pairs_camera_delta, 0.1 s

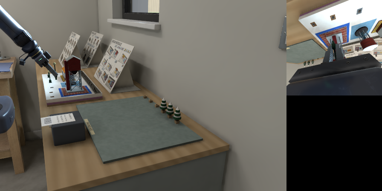R -457 -113 1242, 52 71 48, -40 -30 87, 13. Base. Camera 452, 1 -94 -33

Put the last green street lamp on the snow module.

position x=-35 y=+8 z=+51 rotation rx=+0.2 ry=-0.2 rz=+0.3 grip=-4 | base forward=+0 left=+0 turn_left=+0.0
